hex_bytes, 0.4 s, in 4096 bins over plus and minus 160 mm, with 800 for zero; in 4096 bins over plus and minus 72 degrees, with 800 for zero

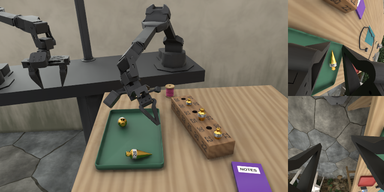R -348 322 745, -2 100 -3, 98 2 18, 66. L 18 375 565, 42 74 -53, 2 -58 -81, 26. Camera 458, -2 45 89, 100 5 0

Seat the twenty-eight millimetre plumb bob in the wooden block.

8008008008008008000003C588A75C72561C6319A8
